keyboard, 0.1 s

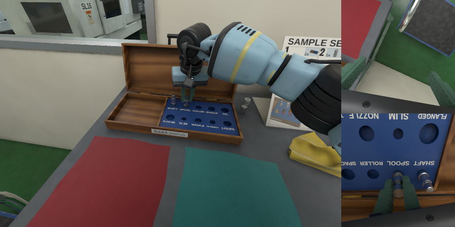R 60 300 446, -1 99 16, -100 0 -7, 17. L -407 123 184, 0 100 0, -100 0 -9, 110. Base. Head -5 40. Camera 372, 0 64 77, 100 0 0

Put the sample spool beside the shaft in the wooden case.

R> f2 x6
